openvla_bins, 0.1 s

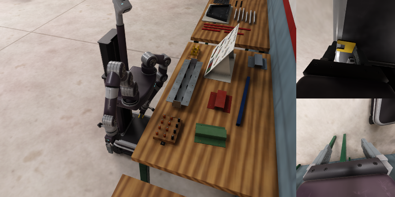R -203 282 1302, 2 74 67, 36 -64 68, 94. L -63 170 2155, -22 65 73, -36 64 -68, 55. Base. Camera 1855, -2 -73 -68

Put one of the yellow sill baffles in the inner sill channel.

128 128 128 128 128 128 255 130 128 129 128 128 128 145 128 128 128
